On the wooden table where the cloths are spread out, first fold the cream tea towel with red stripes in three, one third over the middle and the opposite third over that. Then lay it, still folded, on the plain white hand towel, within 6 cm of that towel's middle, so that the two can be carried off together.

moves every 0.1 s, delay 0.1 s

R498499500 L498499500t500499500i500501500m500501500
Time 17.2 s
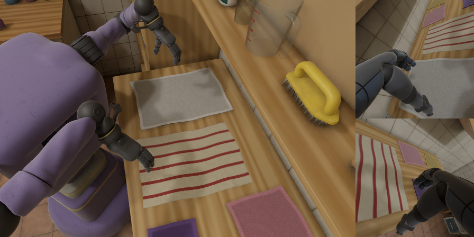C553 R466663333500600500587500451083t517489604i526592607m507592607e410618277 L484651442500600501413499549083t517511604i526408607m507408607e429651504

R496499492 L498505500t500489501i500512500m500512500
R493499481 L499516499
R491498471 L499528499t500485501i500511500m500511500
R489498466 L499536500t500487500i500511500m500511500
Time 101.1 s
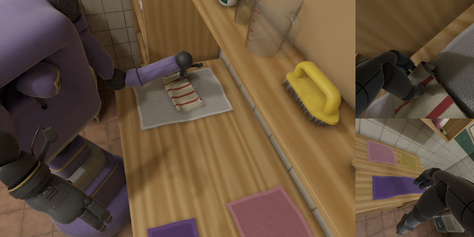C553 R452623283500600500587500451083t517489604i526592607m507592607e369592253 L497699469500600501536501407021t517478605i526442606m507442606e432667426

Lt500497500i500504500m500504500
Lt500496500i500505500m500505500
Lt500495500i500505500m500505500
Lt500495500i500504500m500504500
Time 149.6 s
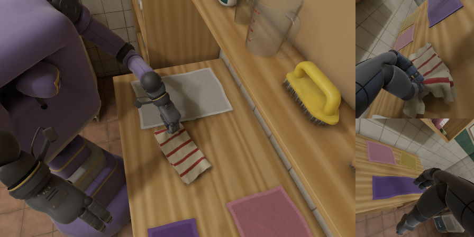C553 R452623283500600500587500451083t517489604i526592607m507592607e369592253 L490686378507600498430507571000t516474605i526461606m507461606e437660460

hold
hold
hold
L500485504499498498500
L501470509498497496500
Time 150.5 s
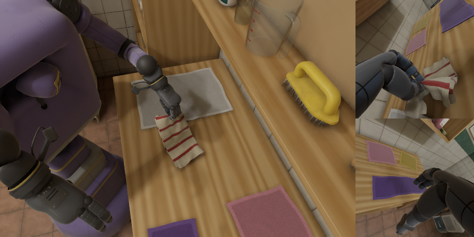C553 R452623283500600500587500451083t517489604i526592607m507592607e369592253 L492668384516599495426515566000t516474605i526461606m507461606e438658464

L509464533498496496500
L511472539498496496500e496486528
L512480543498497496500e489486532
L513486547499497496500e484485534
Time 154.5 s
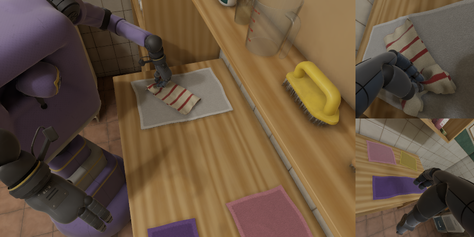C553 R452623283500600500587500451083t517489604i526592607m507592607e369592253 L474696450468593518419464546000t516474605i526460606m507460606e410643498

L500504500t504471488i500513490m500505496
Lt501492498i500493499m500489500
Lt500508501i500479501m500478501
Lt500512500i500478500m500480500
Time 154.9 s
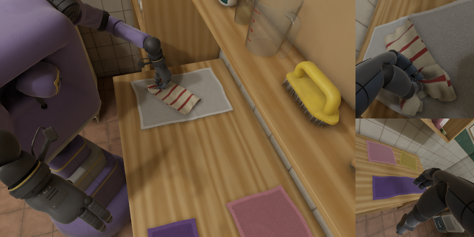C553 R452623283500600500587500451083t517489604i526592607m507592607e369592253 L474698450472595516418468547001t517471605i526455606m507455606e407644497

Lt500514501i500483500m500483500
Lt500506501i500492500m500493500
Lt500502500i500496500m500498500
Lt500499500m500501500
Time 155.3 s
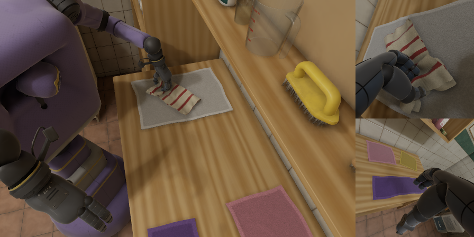C553 R452623283500600500587500451083t517489604i526592607m507592607e369592253 L474698450472595516418468547032t517483606i526436606m507436606e407644497

hold
Li500499500
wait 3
L501490499500499499500
L502480498499499498500
L503473498498500496500i500500501
L503470498497500494500
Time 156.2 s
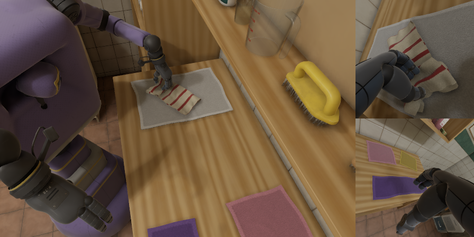C553 R452623283500600500587500451083t517489604i526592607m507592607e369592253 L475694450473595515417469546030t517482606i526436606m507436606e407643498

L502473498496500494500i500501500
L501480498497500495500
L501489499
L500495500
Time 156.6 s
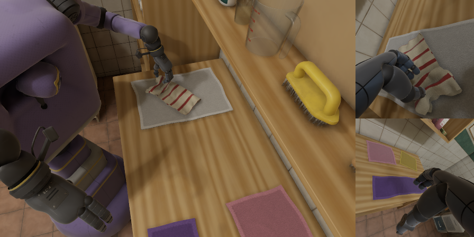C553 R452623283500600500587500451083t517489604i526592607m507592607e369592253 L476684449481598511415478548030t517482606i526437606m507437606e405642499

hold
hold
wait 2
L498505500497502496500t500512500i500488500m500488500
L497511500495504492500t500514500i500486500m500486500
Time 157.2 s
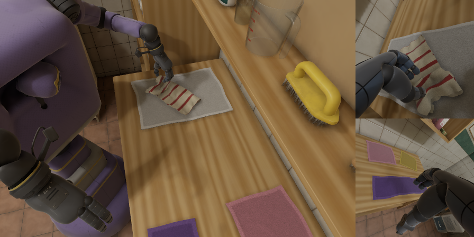C553 R452623283500600500587500451083t517489604i526592607m507592607e369592253 L477683449481598511415478547030t517482606i526437606m507437606e405642499

L495516500494505491500
L495517499495505491500
L496517499495505492500
L497514499496504493500
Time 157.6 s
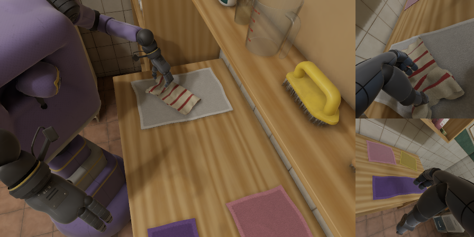C553 R452623283500600500587500451083t517489604i526592607m507592607e369592253 L476690448494600504416493554056t517495606i526424606m507424606e396644497

L497512500
L498509500499501499500t500499500i500501500m500501500
L499507500
L500506499
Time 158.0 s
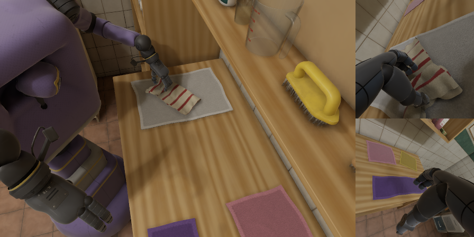C553 R452623283500600500587500451083t517489604i526592607m507592607e369592253 L475695448500600500418500558057t517496606i526423606m507423606e392646496

L501505499t500490500i500507500m500504500
L501505499t500495500i500505500m500505500
L501506498t500492500i500506500m500503500
L501505498t501480497i500515497m500508499
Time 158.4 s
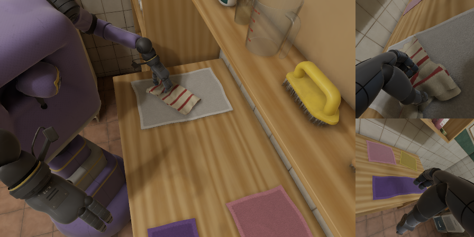C553 R452623283500600500587500451083t517489604i526592607m507592607e369592253 L476698447500600500418500558047t517490606i526428606m507428606e393647495

Lt500501500i500501500m500501500
Li500498500m500498500
L499499500
hold
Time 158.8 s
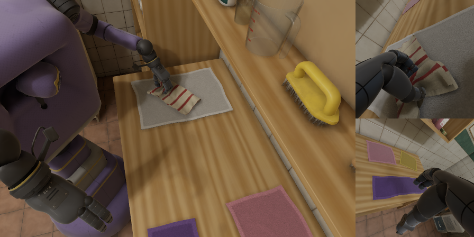C553 R452623283500600500587500451083t517489604i526592607m507592607e369592253 L476700447500600500418500558038t517485606i526432606m507432606e393648494

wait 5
L499499500
L499500500
L499501500
L499501500
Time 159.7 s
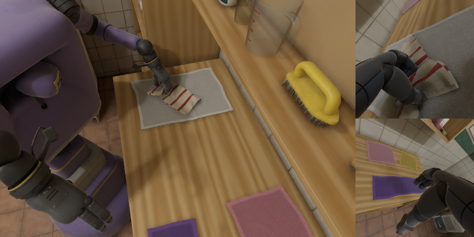C553 R452623283500600500587500451083t517489604i526592607m507592607e369592253 L476700447500600500418500558045t517490606i526430606m507430606e393648494

L499501500
L499501500
L499501500i500499501m500499501
hold
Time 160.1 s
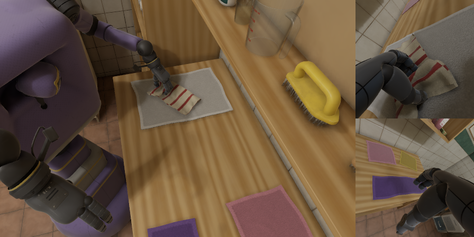C553 R452623283500600500587500451083t517489604i526592607m507592607e369592253 L477701447500600500418500558045t517490606i526430606m507430606e393648494

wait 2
L499501501500500500500
L498501501t500504500i500495500m500495500
L497501501i500494500m500494500
L496501502500500500500t500507500i500491500m500491500
L496501503t501507500i500492500m500492500
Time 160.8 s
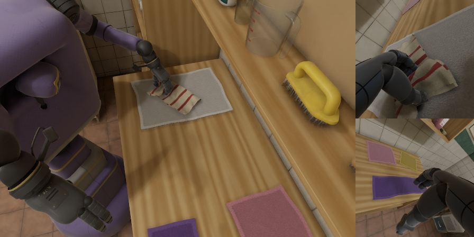C553 R452623283500600500587500451083t517489604i526592607m507592607e369592253 L476701447500600500418501558050t516493606i526427607m507427607e393648494

L496501503t501509499i500490499m500490499
L496501502t500504499i500491499m500491499
L496501502t500504500i500490499m500490499
L496500502500500500500
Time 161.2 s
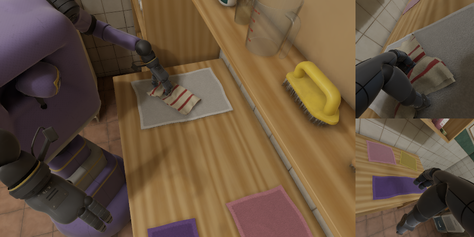C553 R452623283500600500587500451083t517489604i526592607m507592607e369592253 L475701448501600499418501558067t517501605i526418606m507418606e391647494

L496500502i500495500m500495500
Li500498500m500498500
L499500501i500500501m500500501
L499500501i500502501m500502501
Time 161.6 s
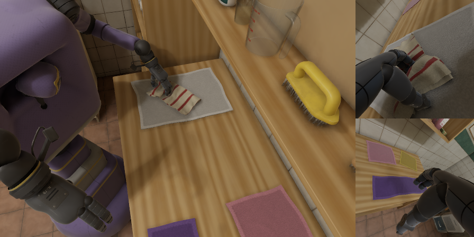C553 R452623283500600500587500451083t517489604i526592607m507592607e369592253 L474701448501600499418501558075t517502606i526412606m507412606e390647495

Li500503501m500503501
Li500503501m500503501
L499497500500500500500t499501500i500504501m500504501
L499491501
L499485501t500494500i500506500m500506500
L499479498501500501500t500489500i500510499m500510499
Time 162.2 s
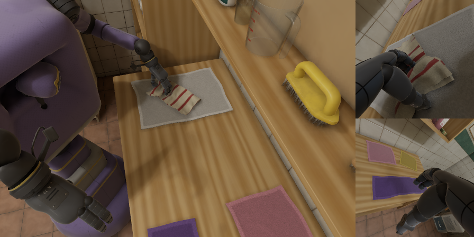C553 R452623283500600500587500451083t517489604i526592607m507592607e369592253 L474700448501600499418502558072t517503606i526416607m507416607e390646495

L500477494t500489499i500510499m500510499
L500482489t500497500i500502500m500502500
L500489485t500490500i500508500m500504500
L499494485t500497500i500505500m500505500
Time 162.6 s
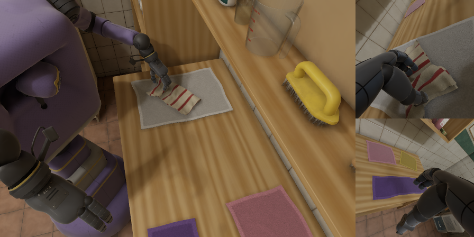C553 R452623283500600500587500451083t517489604i526592607m507592607e369592253 L474692446500600500418500558052t517493605i526425606m507425606e392645496

L499497486t501486499i500511499
L498500490t500501500i500501500m500501500
L498502493t500503500i500499500m500499500
L499503497i500499500m500499500
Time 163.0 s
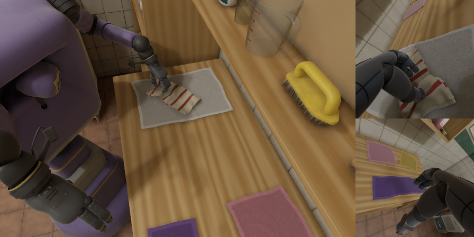C553 R452623283500600500587500451083t517489604i526592607m507592607e369592253 L474691440500600500418500558037t517484605i526431606m507431606e394648494

L499504499
L499507500
L499509500
L499510500
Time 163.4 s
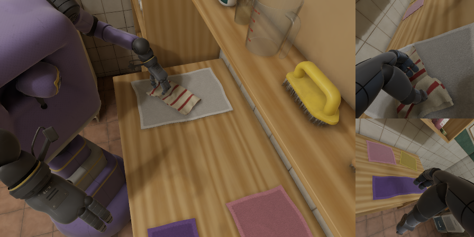C553 R452623283500600500587500451083t517489604i526592607m507592607e369592253 L474694439500600500418500558044t517489606i526430606m507430606e394649493

L499510500
L499509501
L499508501
L499506500
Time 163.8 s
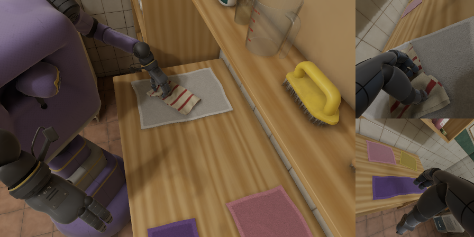C553 R452623283500600500587500451083t517489604i526592607m507592607e369592253 L474698439500600500418500558044t517490606i526430606m507430606e393650492

L499504500
hold
hold
hold
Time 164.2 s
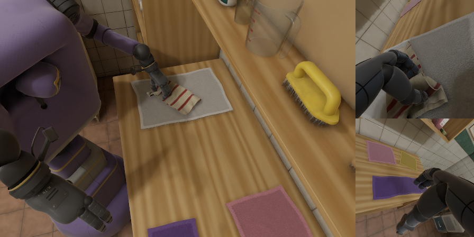C553 R452623283500600500587500451083t517489604i526592607m507592607e369592253 L474700439500600500418500558045t517490606i526430606m507430606e393650492

L499498500500500499500
L499496500t500498500
L500496500499500499500t501486499i500508499m500505500
L501497499t502474495i500517496m500509498
L502498498t503463488i500526492m500514497
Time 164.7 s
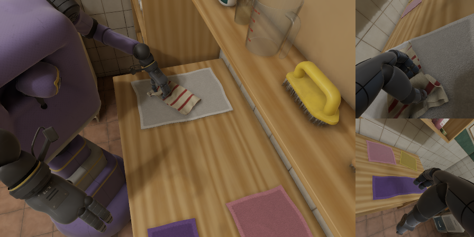C553 R452623283500600500587500451083t517489604i526592607m507592607e369592253 L475699439501600499418501558035t517484605i526433606m507433606e393650492

L503499497t503467486i500525490m500514496
L503499497t498516504i500495502m500495502
L503499497t498527507i500489504m500489504
Lt498530506i500488504m500488504
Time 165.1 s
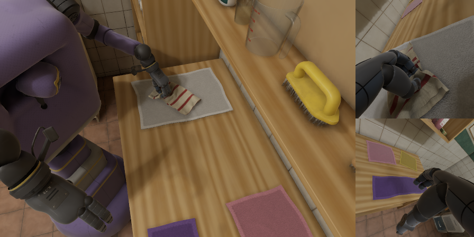C553 R452623283500600500587500451083t517489604i526592607m507592607e369592253 L476699438501600499418501558009t518468603i526443604m507443604e394651491

Lt499512501i500495501m500495501
Lt500500499i500500499m500500499
Li500502499m500502499
Lt500497500i500501500m500501500
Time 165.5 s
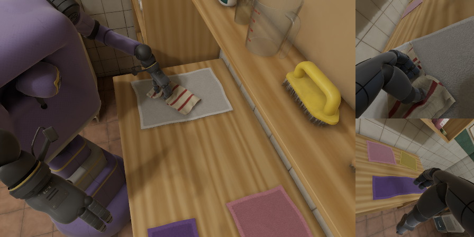C553 R452623283500600500587500451083t517489604i526592607m507592607e369592253 L477700438501600499418502558033t517485605i526436606m507436606e395651491

Lt500498500
Lt500501500i500498500m500498500
L498499501i500498500m500498500
L497500502t500504500i500496500m500496500
L497501502
L497502502
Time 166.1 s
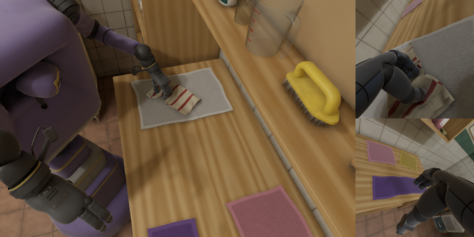C553 R452623283500600500587500451083t517489604i526592607m507592607e369592253 L476700438501600499418501558037t517486605i526433606m507433606e395651491

L498503501
L499503500i500499500m500499500
L499503500t500502500
hold
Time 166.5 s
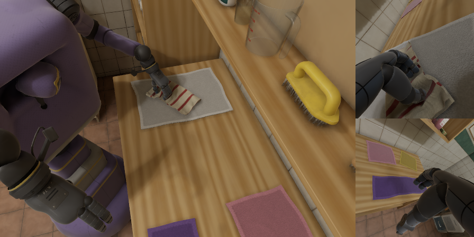C553 R452623283500600500587500451083t517489604i526592607m507592607e369592253 L476701438501600499418502558039t516487605i526432606m507432606e394651491

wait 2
Lt501502501
L498502501t501506501i500495501m500495501
L497502502
L496502503t501510500i500492500m500492500
L495503503t501510500i500493500m500493500
L494503503t501513499i500491499m500491499
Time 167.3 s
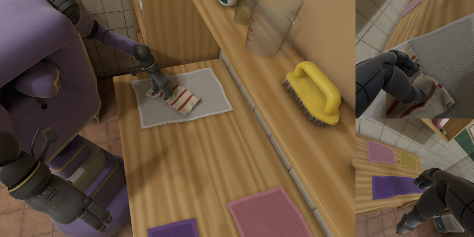C553 R452623283500600500587500451083t517489604i526592607m507592607e369592253 L475701439501600499418502558046t517490606i526428607m507428607e394651491

L494502504t501512499i500492500m500492500
L494502504t501515498i500491499m500491499
L495502504t501513498
L495502503t501511498
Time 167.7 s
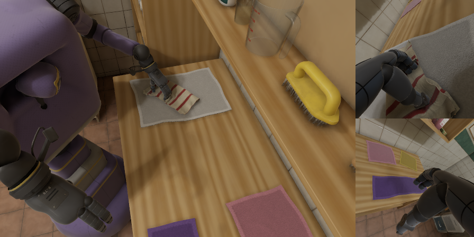C553 R452623283500600500587500451083t517489604i526592607m507592607e369592253 L474701440501600499418502558065t517499606i526418606m507418606e392650492

Li500497500m500497500
hold
Lt500494501i500505501m500502501
Lt500483501i500512500m500507500
Lt501474500i500518499m500510500
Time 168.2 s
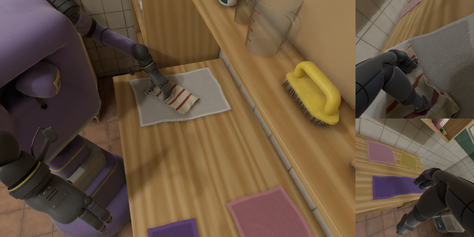C553 R452623283500600500587500451083t517489604i526592607m507592607e369592253 L473701440501600499418501558069t517502605i526417606m507417606e391650492

L498502501500500500500t501476499i500516499m500509500
Lt501486499m500506500
Lt501492498i500510499m500506500
L499502501m500505500
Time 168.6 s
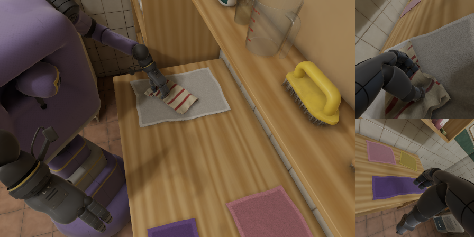C553 R452623283500600500587500451083t517489604i526592607m507592607e369592253 L473701440501600499418501558035t517481606i526431606m507431606e391650492

Lt500498500m500504500
Lt500500501i500504500
Lt500501500
Lt500501500m500501500
hold
Lt500502500
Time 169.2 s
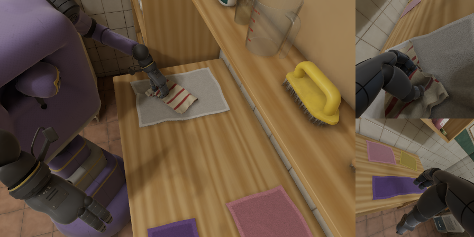C553 R452623283500600500587500451083t517489604i526592607m507592607e369592253 L473701440501600499418502558027t517480605i526437606m507437606e391650492

Li500501500
hold
Lt500502501
hold
hold
L499499500500500500500
hold
hold
L499500501
L499499500
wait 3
L498501501501500501500
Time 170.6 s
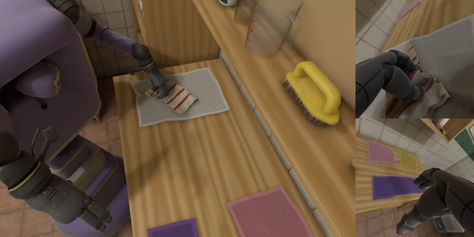C553 R452623283500600500587500451083t517489604i526592607m507592607e369592253 L473701440501600499418502558028t517480605i526437606m507437606e391650492

L498503502502500502500t500504501i500497501m500497501
L498503502t499515502i500487502m500487502
L497502503t500525501i500478501m500478501
L496502503t500525499i500477500m500477500
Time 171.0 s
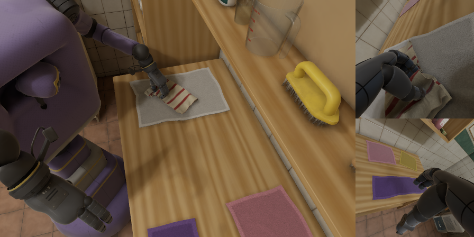C553 R452623283500600500587500451083t517489604i526592607m507592607e369592253 L473701440500600501418500558040t516487607i526431607m507431607e392650492

L496503503t501520496i500481498m500481498
L496503503t501514496i500486498m500486498
L496502503t501511497i500489498m500489498
L496502503i500492498
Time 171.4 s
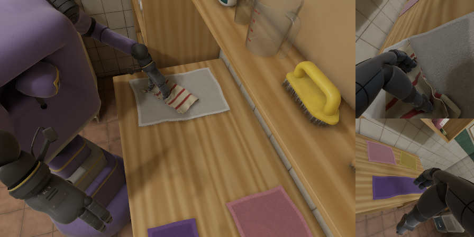C553 R452623283500600500587500451083t517489604i526592607m507592607e369592253 L472701441500600501418499558083t517509605i526411606m507411606e391649493

L496501503
L496501502t500488503i500510502m500505501
L496501502t500470505i500524502m500514502
L496500503t501453502i500537499m500523502
